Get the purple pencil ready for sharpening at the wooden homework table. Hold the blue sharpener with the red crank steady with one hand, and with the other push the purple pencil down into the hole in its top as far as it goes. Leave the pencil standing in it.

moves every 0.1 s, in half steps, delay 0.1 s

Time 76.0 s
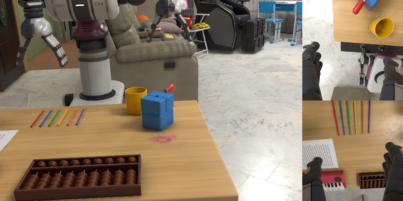C520 R403560519500600500600500503126t500425645i523574647m500574647r477574647e358463570 L513551561500600500400500497126t500576645i523426647m500426647r477426647e465441597

hold
Ri500503499r500503499
Ri500511495r500511495
Ri500517491r500517491
Ri500519489r500519489
Ri500517489r500517489
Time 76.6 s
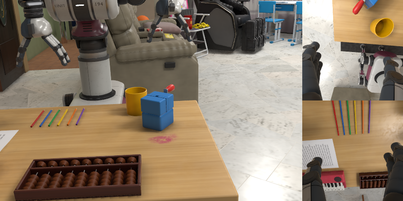C520 R403560519500600500600500503126t500425645i523585641m500574647r477585641e358463570 L513551561500600500400500497126t500576645i523426647m500426647r477426647e465441597

Ri500512491r500512491
Ri500509493r500509493
hold
R500500500 L500500500
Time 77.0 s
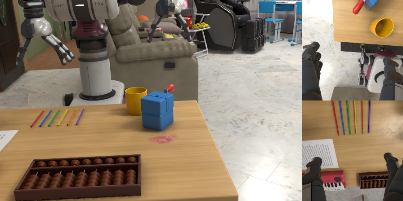C520 R403560519500600500600500503126t500424645i523601630m500574647r477601630e358463570 L513551561500600500400500497126t500576645i523426647m500426647r477426647e465441597

Re486508496
Re465526484
Re451538480
Re453546476
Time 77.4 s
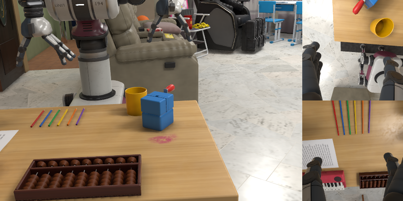C520 R403560519500600500600500503126t500424645i523603629m500574647r477603629e354465569 L513552561500600500400500496126t500576645i523426647m500426647r477426647e465441597

Re457548479
Re455554480
Re460560481
R500504500500504500500t500507500m500494500e469554485 L499502497500496500500t500495500i500505500m500505500r500505500
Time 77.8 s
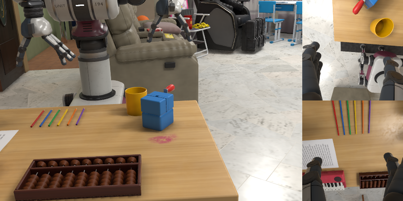C520 R403560519500600500600500503126t500424645i523603629m500574647r477603629e344475564 L513551561500600500400500497126t500576645i523426647m500426647r477426647e465441597

R503506502500512500500t500512500m500488500e487530491 L501504496502488501500
R508512505500524500500t500511500m500489500 L501508491503476502500t500495500i500505500m500505500r500505500
R513518506498540499500t500510499m500490499 L501514484503458502500t500496500i500504500m500504500r500504500
R516526508498554496500t500507499m500489499 L500522478505440503500t500497500i500504500m500504500r500504500
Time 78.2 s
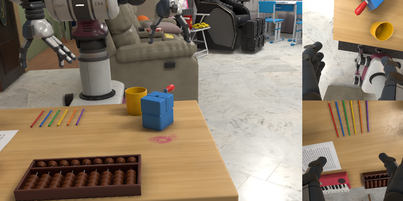C520 R404562519500600500600500490109t500435645i523603629m500562647r477603629e341482562 L513553560499600501401499483121t500570645i523432647m500432647r477432647e464442595

R521530512498568496500t500506500m500489500 L499526473507428504500t500499500i500501500m500501500r500501500
R523534513499576497500t500506500m500488500e521498497 L500526471507420504500t500490502i500505501m500505501r500505501
R524534511499578497500t500507500m500487497e522502495 L501528472507418504500t500498500i500499500m500499500r500499500
R523536513498580496500t500508499m500488493e524500497 L500528474507418507500t500490502i500506501m500506501r500506501
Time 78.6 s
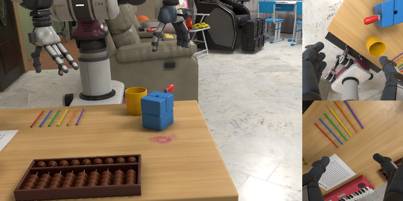C520 R409569521501600498582498442090t500442645i523603629m500549647r477603629e345481562 L513558554494600504425498434112t500565646i523436647m500436647r477436647e462451586

R523536513497580498500t500508500m500487487e530496498 L500530471504420512500t500503498i500499499m500499499r500499499
R523534513498580499500t500509500m500488487e534494499 L501532472502422518500t500496500i500502500m500502500r500502500
R523536513498578499500t500509497m500489490e537496498 L502534475499422523500t500505498i500497499m500497499r500497499
R521540512497578498500t500510494m500490496e542498499 L503536478497422527500
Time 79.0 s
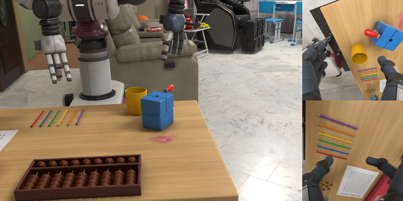C520 R414577524501600496535496407064t500451645i523603629m500532633r477603629e351481561 L512565548481598501475496403108t500563646i523437647m500437647r477437647e465459578

R519540510496580499500t500510491m500491499e548498500 L503536478495424530500t500504499
R518540512497580501500t500510488m500488500e550502500 L503536478494424532500
R519544510497580501500t500511489m500489500e553508499 L500540478494426532500
R519544508497580501500t500509492m500494500e554508502 L501542477492428531500
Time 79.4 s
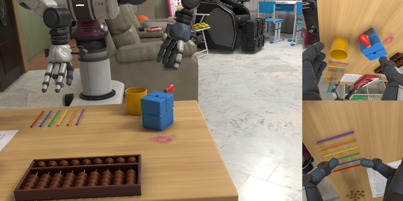C520 R418586526498600494477493403039t500464635i523603629m500520631r477603629e361481561 L512573543464592482534494406113t500566645i523435647m500435647r477435647e479463574

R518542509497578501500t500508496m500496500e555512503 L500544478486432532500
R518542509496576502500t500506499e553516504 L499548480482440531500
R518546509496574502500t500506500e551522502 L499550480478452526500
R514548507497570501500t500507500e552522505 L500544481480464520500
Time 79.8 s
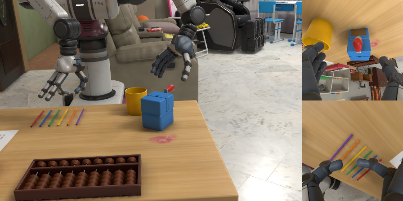C520 R422595528493600494428491432025t500473629i523603629m500515631r477603629e373484561 L512582537459579454574499433114t500566645i523435647m500435647r477435647e494467573

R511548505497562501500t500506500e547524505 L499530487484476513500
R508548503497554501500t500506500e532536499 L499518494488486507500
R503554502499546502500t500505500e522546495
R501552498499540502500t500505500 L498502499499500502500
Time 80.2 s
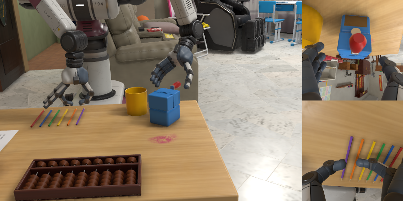C520 R424606529490599497405489470018t500479629i523603629m500515631r477603629e382490562 L512588534462570440584500446114t500566645i523435647m500435647r477435647e504473572

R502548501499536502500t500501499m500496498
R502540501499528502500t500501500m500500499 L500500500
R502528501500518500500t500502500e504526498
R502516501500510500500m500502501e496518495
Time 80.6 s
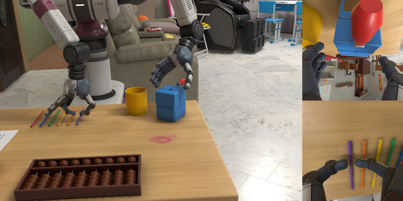C520 R424616530488599499401488493014t500482629i523603629m500513630r477603629e387499561 L512588534461570440584500446114t500566645i523435647m500435647r477435647e505474572

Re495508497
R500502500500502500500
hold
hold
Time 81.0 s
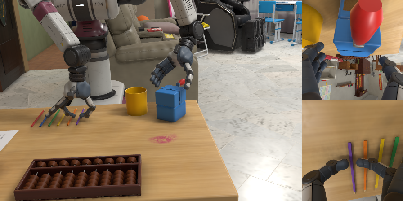C520 R425617529488599500401488497014t500484629i523603629m500515631r477603629e386502561 L512588534461570440584500446114t500566645i523435647m500435647r477435647e505474572

R500502500 L503506502t500493500i500505500m500505500r500505500
R499506502 L507512507
R501510503 L511522512500498500500i500505500m500505500r500505500
R501514503 L515530514t500498500i500505500m500505500r500505500
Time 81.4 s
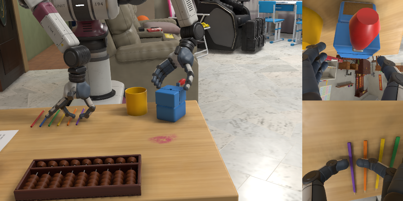C520 R424618530488599500401488497014t500484629i523603629m500515631r477603629e386502561 L513590536461570440584500446104t500561645i523439647m500439647r477439647e506475572

R500516500 L513534513500498500500t500499500
R500514500 L511532512t500499500e514532493
R500510500 L508524510t500501500i500501500m500501500r500501500e503522492
R500506500 L504514505t500495501i500504501m500504501r500504501e502512497
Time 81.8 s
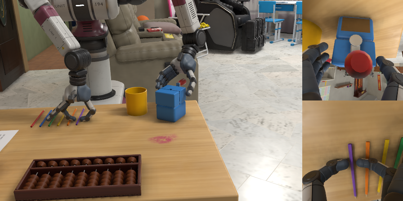C520 R425620530488599500401488497013t500484629i523603629m500515631r477603629e387504561 L515597538462570439585500447099t500560645i523443647m500443647r477443647e510481571

R498506499 L502506501t500498500i500501500m500501500r500501500
Rt500499501 Lt500494500i500503500m500503500r500503500
Lt500500499i500499500m500499500r500499500
hold
Rt500502502m500496500 Lt500498500i500504500m500504500r500504500
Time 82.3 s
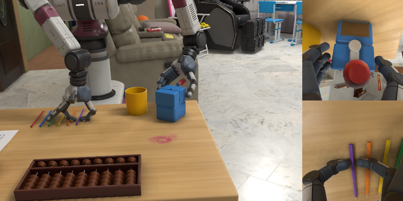C520 R425621530488599500401488497012t500485627i523603629m500515631r477603629e387505561 L516598539462570439585500447094t500556645i523445647m500445647r477445647e511483571

Rt500503502m500495500 Lt500496500i500504500m500504500r500504500
Rm500495500 Lt500495500
Rt500503501m500495500 Lt500496500i500504500m500504500r500504500
Rt500503501m500495500 Li500504500m500504500r500504500
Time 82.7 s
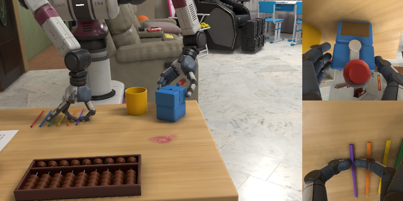C520 R425621530488599500401488497006t500488628i523603629m500511631r477603629e387505561 L516598539462570439585500447089t500554645i523448647m500448647r477448647e511483571

Rm500495500 Lt500498500i500504500m500504500r500504500
Rt500498501m500498499 Lt500497500i500505500m500505500r500505500
R497504501t500500499i500498502m500495496r500498502 Lt500497500i500505500m500505500r500505500
Ri500496503r500496503 Lt500496500i500505500m500505500r500505500
Rt500502499i500495504m500495497r500495504 Lt500496500i500505500m500505500r500505500
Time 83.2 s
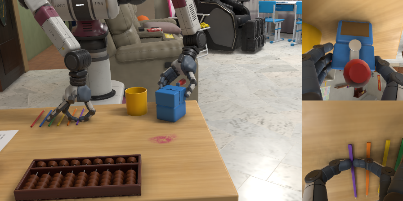C520 R425621530488599500401488497001t500489628i523603629m500508631r477603629e387505561 L516598539462570439585500447080t500551645i523454647m500454647r477454647e511483571

Ri500495504r500495504 Lt500500501i500500499m500500499r500500499
Ri500494505r500494505 Lt500496500i500502500m500502500r500502500
Ri500494505r500494505 Lt500492500i500503500m500503500r500503500
Lt500489500i500505500m500505500r500505500
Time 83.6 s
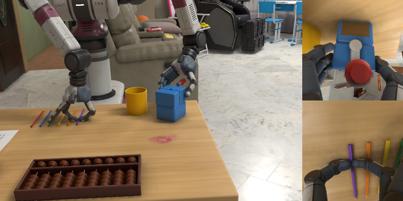C520 R425621530488599500401488497001t500488627i523597634m500507630r477597634e387505561 L516598539462570439585500447078t500551645i523455646m500455646r477455646e510483571

Ri500499500r500499500 Lt500491500m500506500r500506500
R499500502i500501499r500501499 Lt500490500i500507500m500508500r500508500
R497496501
R498488499t500503499i500497502r500497502
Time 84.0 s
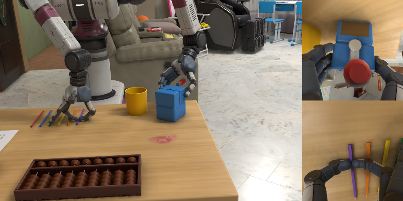C520 R425621530488599500401488497000t500488628i523594636m500507630r477594636e387505561 L516598539462570439585500447076t500549645i523455647m500455647r477455647e510483571

R500478500 Lm500507500r500507500
R500466500
R500458500t500504498i500495503m500494497r500495503
R500462500t500505498i500494503m500493497r500494503
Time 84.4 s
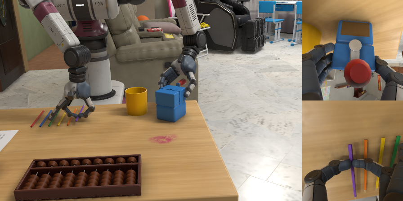C520 R424616530488599500401488497000t500489628i523591638m500507630r477591638e386500561 L516598539462570439585500447076t500549645i523455647m500455647r477455647e511483571

R502472501t500505497i500494504m500492496r500494504
R500486500t500506497i500493504r500493504
Ri500493504r500493504
Ri500496502r500496502
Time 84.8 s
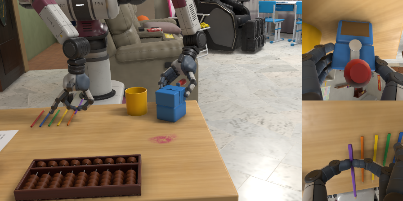C520 R425610530488599500401488497000t500489628i523586641m500507631r477586641e385495562 L516598539462570439585500447076t500549645i523456647m500456647r477455647e511483571

Ri500497501r500497501
Re492506495
Ri500497501m500491495r500497501e471518486
Re453534481
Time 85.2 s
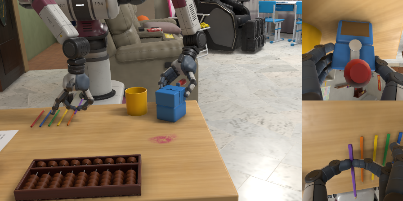C520 R424610530488599500401488497000t500489628i523580644m500507631r477580644e385496561 L516598539462570439585500447076t500549645i523456647m500456647r477455647e510483571

R500500500e444546480
Re443554482
Re447562486
R500502500e451566491
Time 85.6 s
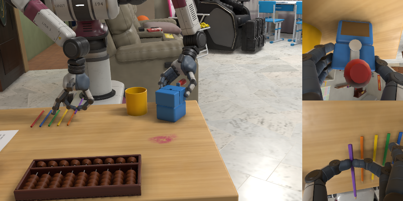C520 R425610530488599500401488497000t500489628i523578645m500507631r477578645e374505557 L516598539462570439585500447076t500549645i523456647m500456647r477455647e510483570

Re454570496
Re461574501
Re467576507
Re473580511
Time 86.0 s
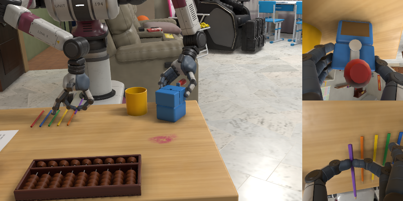C520 R425610530488599500401488497000t500489628i523578645m500507631r477578645e364519556 L516598539462570439585500447076t500549645i523456647m500456647r477455647e510483570

Re480580516
Re487580520
Re495578526
Re502578530
